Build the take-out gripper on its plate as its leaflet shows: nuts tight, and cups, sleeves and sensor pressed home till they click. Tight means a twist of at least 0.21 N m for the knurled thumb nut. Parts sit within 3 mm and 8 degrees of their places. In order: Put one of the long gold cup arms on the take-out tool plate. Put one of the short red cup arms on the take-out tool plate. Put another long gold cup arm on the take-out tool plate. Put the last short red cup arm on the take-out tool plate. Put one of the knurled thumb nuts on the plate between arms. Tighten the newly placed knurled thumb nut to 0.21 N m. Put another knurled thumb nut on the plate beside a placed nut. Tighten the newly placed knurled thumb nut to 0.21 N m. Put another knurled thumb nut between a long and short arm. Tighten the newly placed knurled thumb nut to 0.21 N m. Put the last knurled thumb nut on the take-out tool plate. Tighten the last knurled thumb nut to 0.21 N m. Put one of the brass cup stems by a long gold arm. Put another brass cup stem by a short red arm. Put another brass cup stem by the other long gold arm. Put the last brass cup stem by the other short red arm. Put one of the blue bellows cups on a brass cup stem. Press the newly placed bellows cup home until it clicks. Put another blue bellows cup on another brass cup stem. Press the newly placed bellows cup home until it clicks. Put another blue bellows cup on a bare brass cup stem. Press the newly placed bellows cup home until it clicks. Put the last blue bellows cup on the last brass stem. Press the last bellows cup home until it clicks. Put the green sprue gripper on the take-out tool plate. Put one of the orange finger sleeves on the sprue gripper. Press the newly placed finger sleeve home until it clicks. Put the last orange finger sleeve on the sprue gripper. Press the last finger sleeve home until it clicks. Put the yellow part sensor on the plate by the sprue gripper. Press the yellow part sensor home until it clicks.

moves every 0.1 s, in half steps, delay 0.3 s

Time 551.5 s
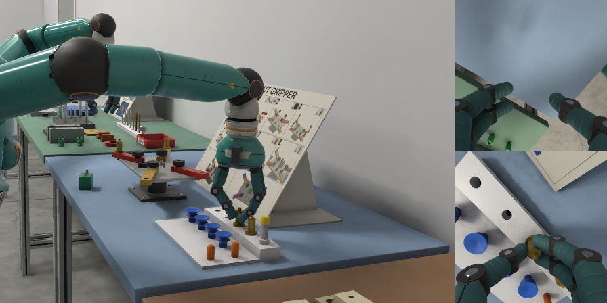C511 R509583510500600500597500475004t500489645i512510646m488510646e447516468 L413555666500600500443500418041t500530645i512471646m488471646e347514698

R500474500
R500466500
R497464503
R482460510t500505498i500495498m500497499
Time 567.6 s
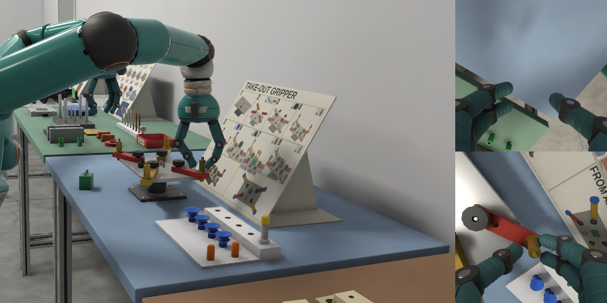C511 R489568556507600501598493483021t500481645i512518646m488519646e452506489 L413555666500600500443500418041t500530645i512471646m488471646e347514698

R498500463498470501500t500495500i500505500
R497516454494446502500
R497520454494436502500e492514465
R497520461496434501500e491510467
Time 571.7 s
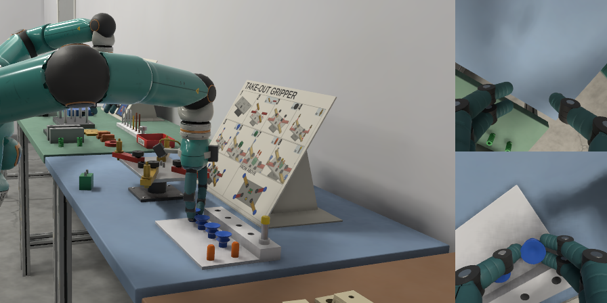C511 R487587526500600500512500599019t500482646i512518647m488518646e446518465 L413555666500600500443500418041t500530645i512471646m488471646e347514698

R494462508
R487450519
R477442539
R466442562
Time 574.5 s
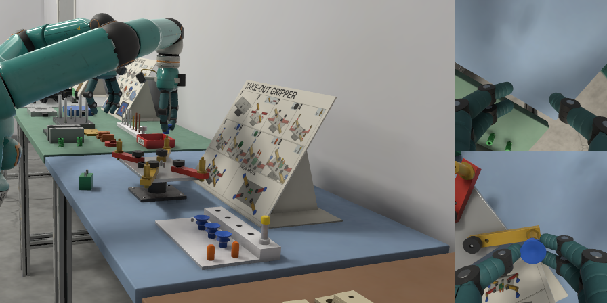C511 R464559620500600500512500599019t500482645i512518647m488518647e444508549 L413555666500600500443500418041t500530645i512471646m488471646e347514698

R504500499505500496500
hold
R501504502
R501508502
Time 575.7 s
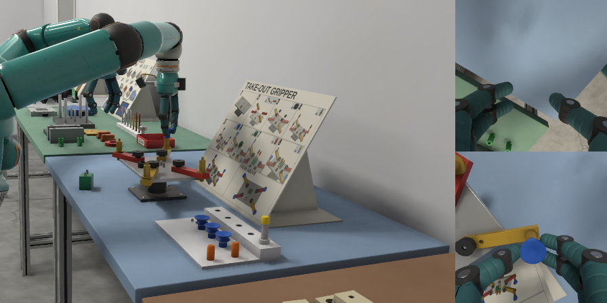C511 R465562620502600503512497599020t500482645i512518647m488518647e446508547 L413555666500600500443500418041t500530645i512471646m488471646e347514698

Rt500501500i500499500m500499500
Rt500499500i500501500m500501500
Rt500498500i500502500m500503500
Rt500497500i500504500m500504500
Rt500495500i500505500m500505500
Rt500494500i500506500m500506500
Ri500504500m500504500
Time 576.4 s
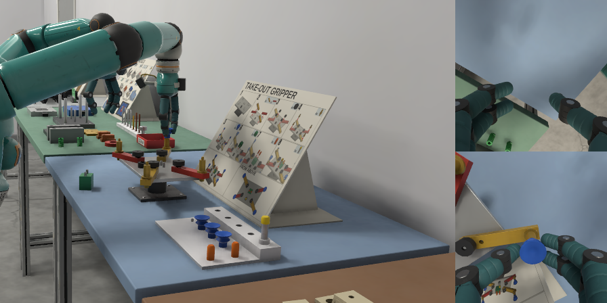C511 R465562620502600503512497599023t500480646i512520647m488520647e446508547 L413555666500600500443500418041t500530645i512471646m488471646e347514698

hold
hold
R500498500t500498500i500501500m500502500
R500490500
R500482500
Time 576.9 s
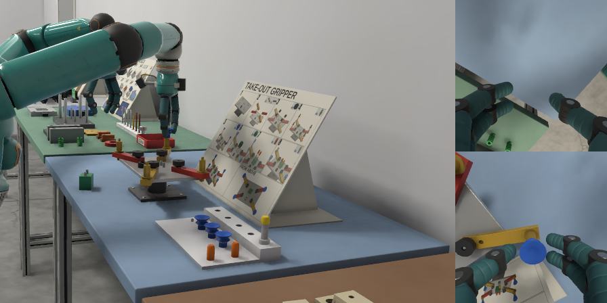C511 R465562620502600503512497599035t500474646i512526647m488525647e446508547 L413555666500600500443500418041t500530645i512471646m488471646e347514698

R501478502494500502500
R501480504486500503500
R502488518484500503500
R504496530485500505500
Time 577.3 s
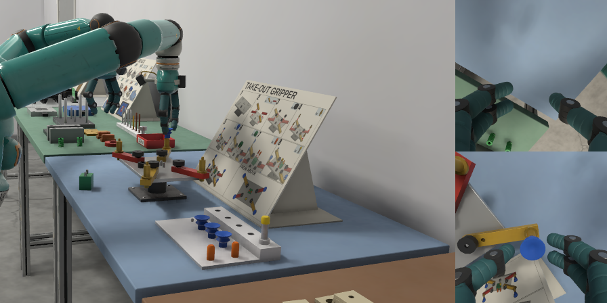C511 R465559620502600503512497599038t500472646i512526647m488527647e446508547 L413555666500600500443500418041t500530645i512471646m488471646e347514698

R503502535491500503500
R502504531
R502506518
R501510508
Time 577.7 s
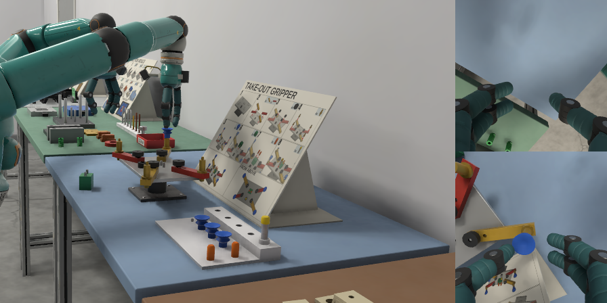C511 R466557625499600492512508599038t500472646i512527647m488527647e437511560 L413555666500600500443500418041t500530645i512471646m488471646e347514698

R503514501
R500516500
R500522500
R503526503
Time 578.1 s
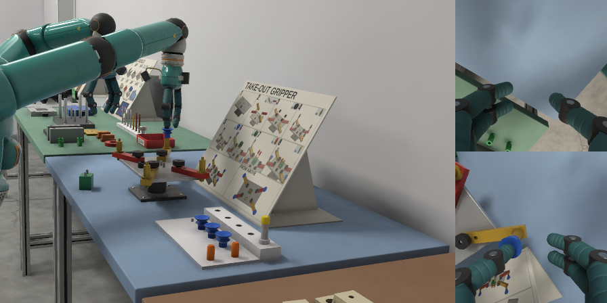C511 R466558628499600491512509599038t500472646i512527647m488527647e428516571 L413555666500600500443500418041t500530645i512471646m488471646e347514698

R504528505
hold
hold
Rt500497502
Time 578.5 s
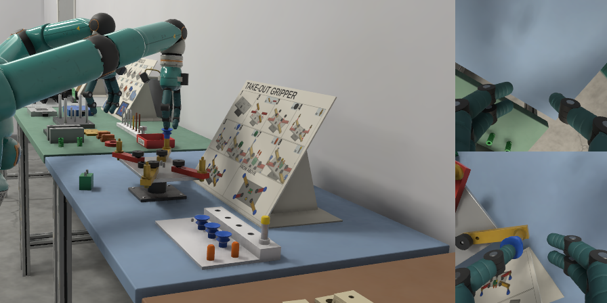C511 R466559627500600490512510599037t500474644i512527647m488527647e431515569 L412555666500600500443500418041t500530645i512471646m488471646e347514698

Rt500496503
R504516507
R504500507
R506486500t500495503
R508472485504498501500
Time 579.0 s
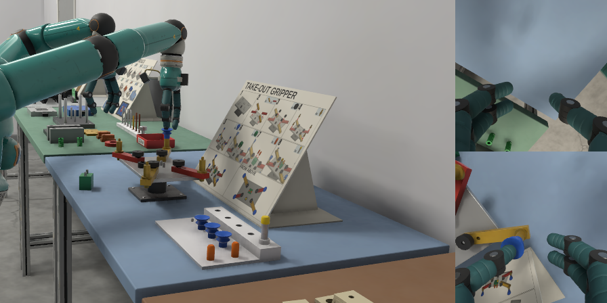C511 R466559627500599490512510599036t500474644i512527647m488527647e430515569 L412555666500600500443500418041t500530645i512471646m488471646e347514698

R513468462503494501500t500501500m500499499
R515480444503490501500t500503499m500499500e559458417
R516492435503486501500m500499500e559464404
R519498420503482501500t500502499i500499499e557470394
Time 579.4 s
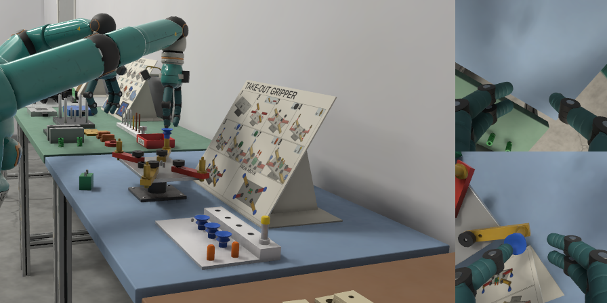C511 R466555625499600491511509599041t500469647i512527647m488527647e435511563 L413555666500600500443500418041t500530645i512471646m488471646e347514698

R521504404503476501500e555480382
R524506395503472501500e549488382
R524510397501468504500e536498387
R524514397501466504500
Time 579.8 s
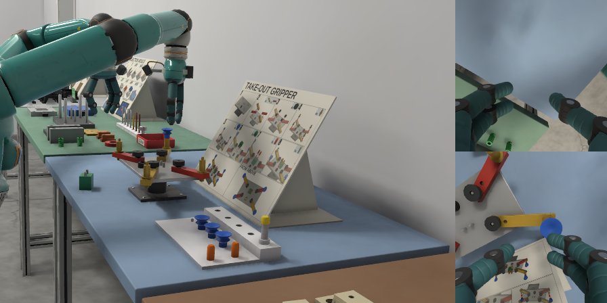C511 R470553612500600492501508600038t500472646i512526647m488526647e444506547 L413555666500600500443500418041t500530645i512471646m488471646e347514698

R522516397503466503500
R524516397503464501500
R524518397501464502500e505512401
R523520399501464502500e497512404
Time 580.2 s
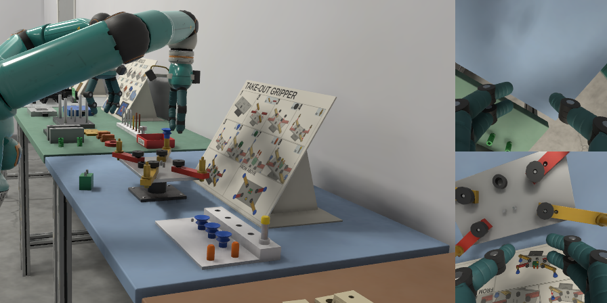C511 R475556590500600494478506597036t500473646i512525646m488526647e453504522 L413555666500600500443500418041t500530645i512471646m488471646e347514698

R522522397503464501500e494514407
R524522397503464501500
R524524397503466501500
R525526399502466499500
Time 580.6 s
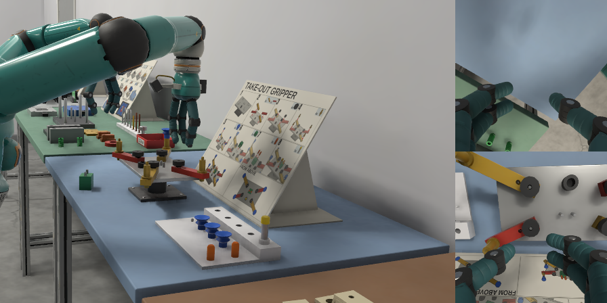C511 R480560568500600496453503588036t500473646i512525646m488526647e455507500 L413555666500600500443500418041t500530645i512471646m488471646e347514698

R524528401502466499500
R524530401500468500500e469514428
R522534402500472500500
R521536406502474499500
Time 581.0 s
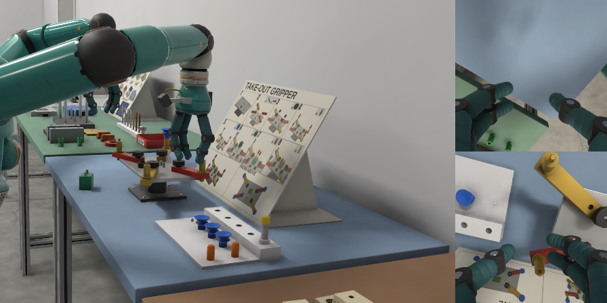C511 R485565546500600498432501573036t500473646i512525646m488526647e452512480 L413555666500600500443500418041t500530645i512471646m488471646e347514698

R521540413502478499500
R516540434500484500500
R511538458500490500500
R506524479
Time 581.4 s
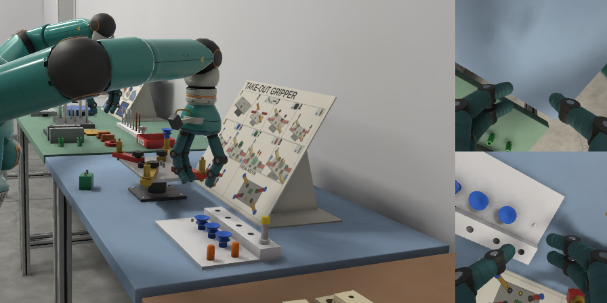C511 R490572525500600500418500557036t500473646i512525646m488526647e445516465 L413555666500600500443500418041t500530645i512471646m488471646e347514698

R502510493
hold
hold
R499514503
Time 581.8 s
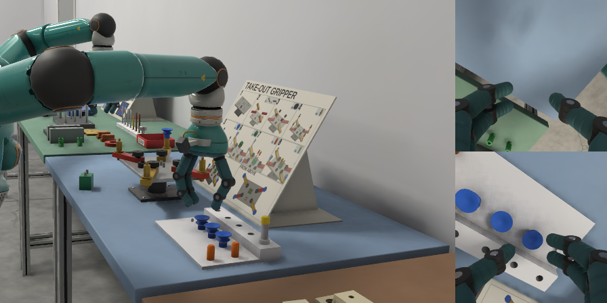C511 R492579515500600501413500550036t500473646i512525646m488526647e442520460 L413555666500600500443500418041t500530645i512471646m488471646e347514698

R499528504
R501532504498500501500
R501528502
R501522502
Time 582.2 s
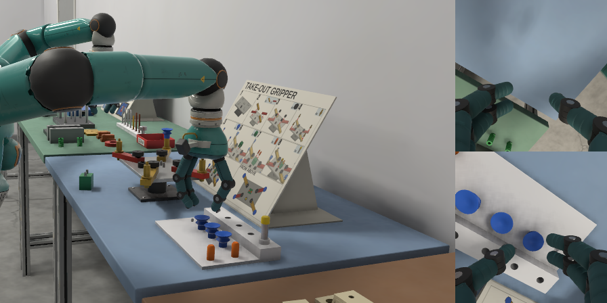C511 R492580515500600500413500550036t500473646i512525646m488526647e442520460 L413555666500600500443500418041t500530645i512471646m488471646e347514698

R500516500
R500508500
hold
hold
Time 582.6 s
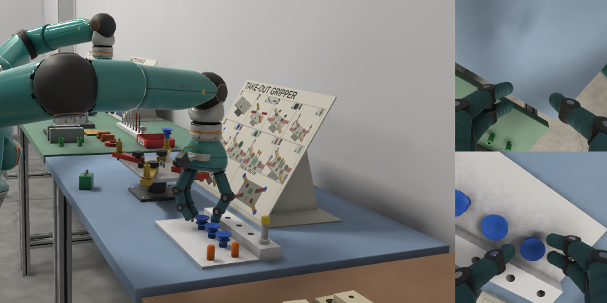C511 R492586515500600499413500550036t500473646i512525646m488526647e443522460 L413555666500600500443500418041t500530645i512471646m488471646e347514698

Rt500509500i500492500m500491500
R500500500t500513500i500489500m500488500
Rt500513500i500489500m500488500
Rt500503499i500498500m500497499
Rt500504498i500498499m500497498
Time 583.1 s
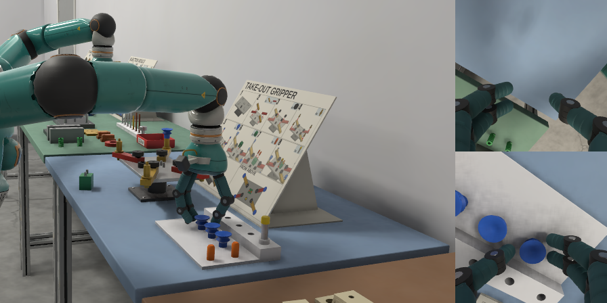C511 R492587515500600500413500550034t500474646i512524646m488525647e443522460 L413555666500600500443500418041t500530645i512471646m488471646e347514698

hold
Rt500507498i500495499m500494499
hold
hold
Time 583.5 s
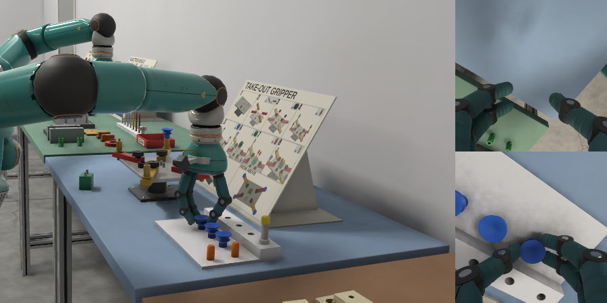C511 R492587515500600500413500550020t500481646i512518647m488518647e443522460 L413555666500600500443500418041t500530645i512471646m488471646e347514698

hold
hold
R500486500
R499472503e497482503
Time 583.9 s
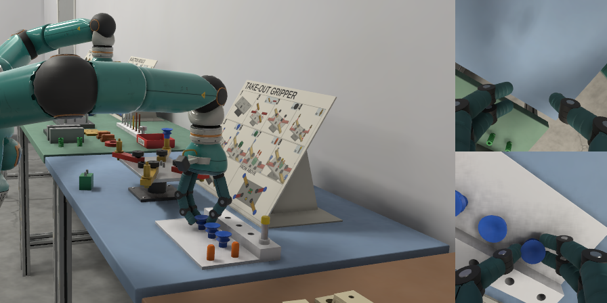C511 R492587515500600500413500550019t500482646i512518647m488518647e443522460 L413555666500600500443500418041t500530645i512471646m488471646e347514698

R491458516e497480505
R479450532
R463448555
R453448575
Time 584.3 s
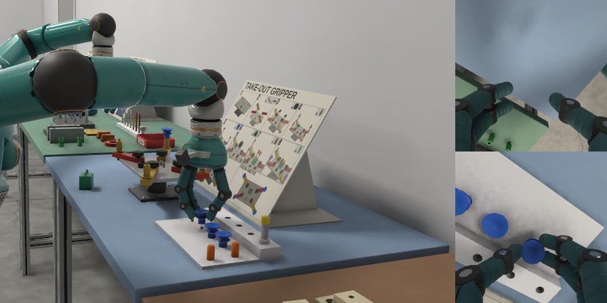C511 R492583516500600500413500550018t500482646i512517647m488517647e443521460 L413555666500600500443500418041t500530645i512471646m488471646e347514698

R447454586
R444460591e522474547
R442464591
R440468592
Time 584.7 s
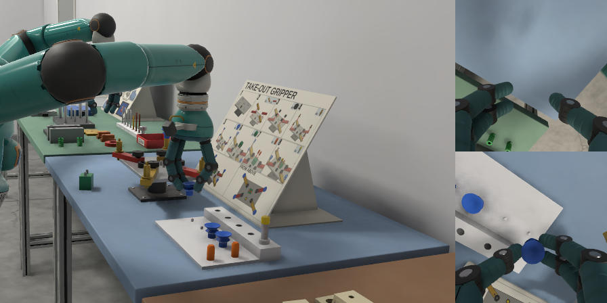C511 R484572528500600500413501550018t500483646i512517647m488517647e445517464 L413555666500600500443500418041t500530645i512471646m488471646e347514698

R441474594
R441476594e520474571
R441476594
R439478594501500502500
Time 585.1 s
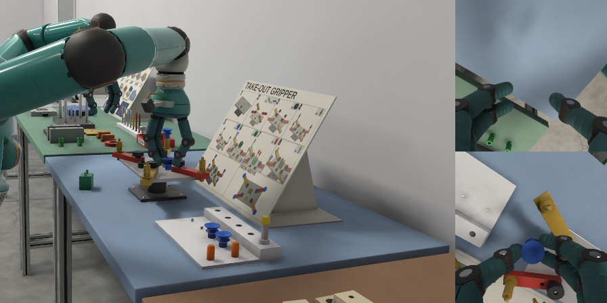C511 R470564551501600499413501550018t500483646i512517647m488517647e451511479 L413555666500600500443500418041t500530645i512471646m488471646e347514698

R440480596
R439484594e505478589
R439484594e498476594
R439488594e492480596
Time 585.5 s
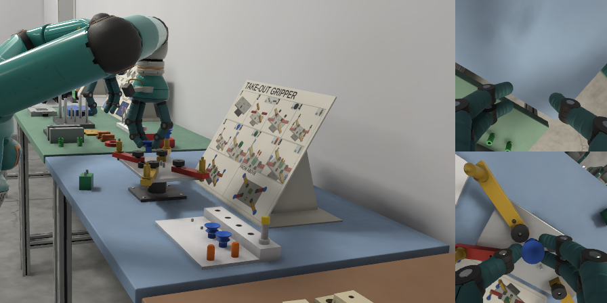C511 R457560571500600499413500550017t500483646i512517647m488517647e454506497 L413555666500600500443500418041t500530645i512471646m488471646e347514698

R442494591e489486592
R446498584e485490587
R459504567e487496568
R471512546
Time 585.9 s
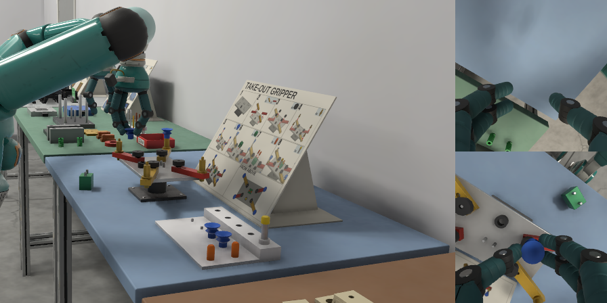C511 R444557591500600499413501550017t500483646i512517647m488517647e453502518 L413555666500600500443500418041t500530645i512471646m488471646e347514698

R486510522
R496504506
hold
hold
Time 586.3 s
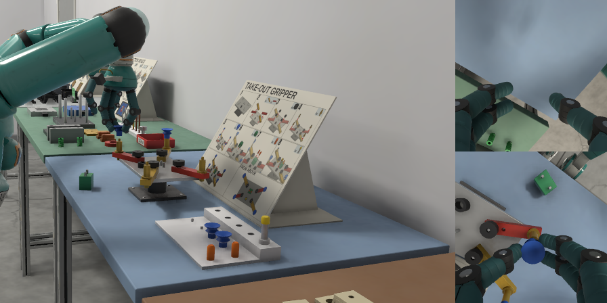C511 R437558601500600499413501550018t500483646i512517647m488517647e450501528 L413555666500600500443500418041t500530645i512471646m488471646e347514698

hold
R502500499503500501500
R504502499505500503500
R504502499505500503500
R504502501505500503500
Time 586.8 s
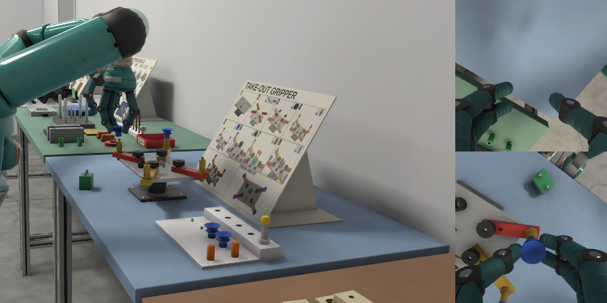C511 R437559601500600500413500550019t500482646i512517647m488518647e450502529 L413555666500600500443500418041t500530645i512471646m488471646e347514698

R503504501
R500506500i500495498m500494498
R500508500
R500510500
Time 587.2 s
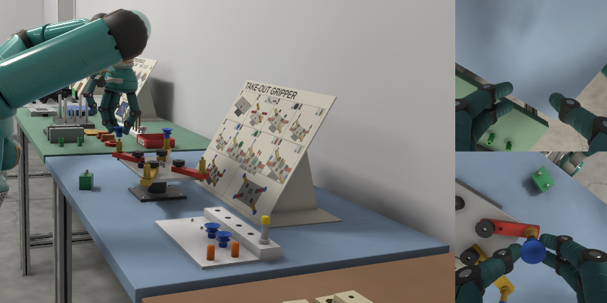C511 R438559601498600503413497550019t500482646i512518647m488518647e452503526 L413555666500600500443500418041t500530645i512471646m488471646e347514698

R500510500
R500508500
hold
R500502500
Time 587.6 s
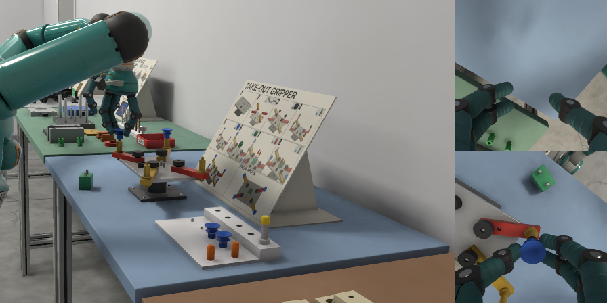C511 R438561601498600504413497550019t500482646i512517647m488518647e452504526 L413555666500600500443500418041t500530645i512471646m488471646e347514698

hold
hold
Rt500503499i500498499m500497499
Rt500499500i500500501m500500501
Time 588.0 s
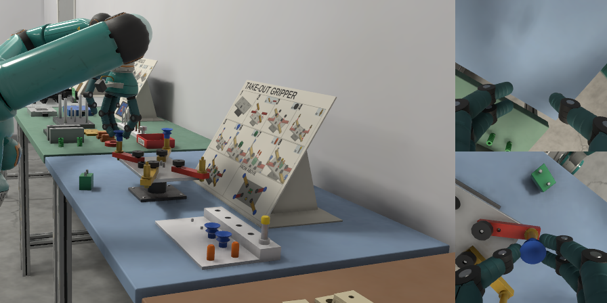C511 R438562601498600504413497550019t500482646i512517647m488518647e452504526 L413555666500600500443500418041t500530645i512471646m488471646e347514698

Rt500498500i500501500m500501500
Rt500497500i500503500m500503500
Rt500496500i500504499m500504499
Rt500493500i500508500m500508500
Ri500506500m500506500
Rt500497499m500504499
Ri500501500m500501499
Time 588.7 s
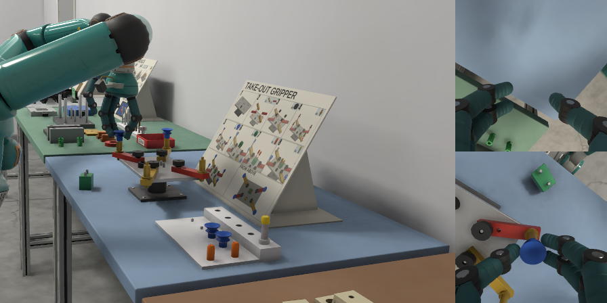C511 R438562601498600504413497550027t500478646i512521647m488521647e452504526 L413555666500600500443500418041t500530645i512471646m488471646e347514698

hold
R500494500t500498500i500501500m500501500
R500486500
R498480501497500497500
R498478501493500492500
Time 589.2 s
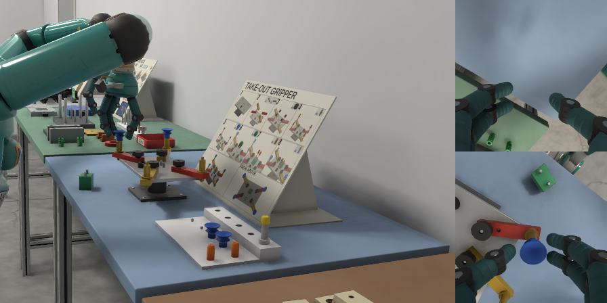C511 R438562601498600503413497550035t500473645i512526647m488526647e452504526 L413555666500600500443500418041t500530645i512471646m488471646e347514698

R491484505490500489500
R477492514489500487500
R467500520492500490500e474478542
R465502520496500495500
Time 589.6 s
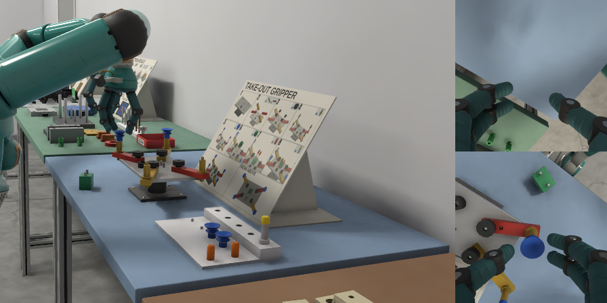C511 R438558601501600501413500550038t500472645i512527647m488526647e451502528 L413555666500600500443500418041t500530645i512471646m488471646e347514698

R473506513
R487512506
R498514501
R502514499
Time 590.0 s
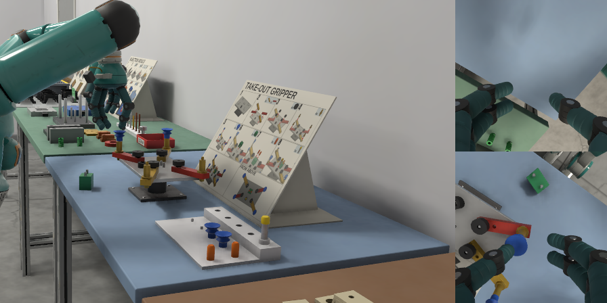C511 R432557605508600496414509550038t500472645i512527647m488526647e446498535 L413555666500600500443500418041t500530645i512471646m488471646e347514698

R501520497
R501526497
R501526497t500500501
hold
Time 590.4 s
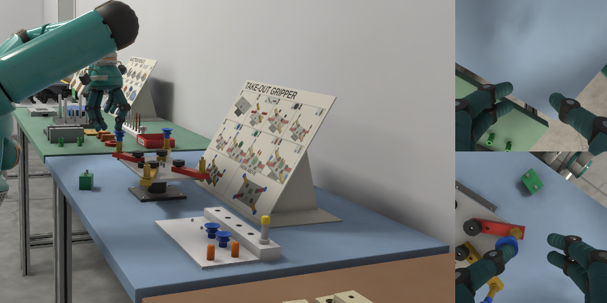C511 R430559605508600496414509550038t500472645i512527647m488526647e446498537 L413555666500600500443500418041t500530645i512471646m488471646e347514698

Rt500499502
hold
hold
R501506497t500499503
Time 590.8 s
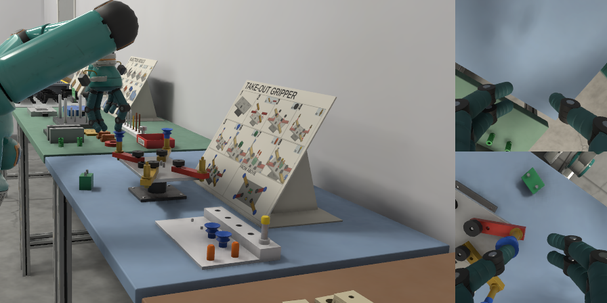C511 R430559605510599496414511550037t500472644i512527647m488526647e446498537 L412555666500600500443500418041t500530645i512471646m488471646e347514698

R503488497
R515476487
R529472473t500501500i500499500
R548480454t500501499e516496442
R566492438501500502500e521502425
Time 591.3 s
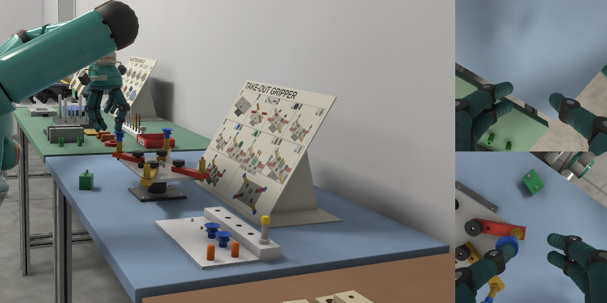C511 R431558605509599495414510550038t500472647i512527647m488526647e446498537 L413556666500600500443500418041t500530645i512471646m488471646e347514698

R574502424501500502500t500501499e524510414
R574508418501500502500e523518412
R571510417501500502500e517520412
R571512417501500502500e512522416
